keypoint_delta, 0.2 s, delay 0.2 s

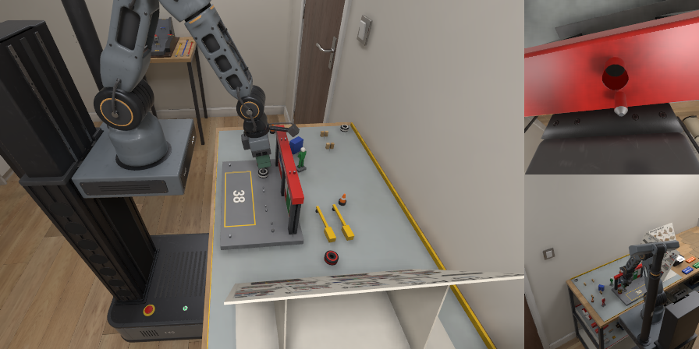R 8 514 637, 17 98 1, 9 0 -100, 32. Base. Camera 609, 0 67 74, 100 -1 0

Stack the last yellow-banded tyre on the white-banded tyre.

R500509500502499468497499531 B500500500
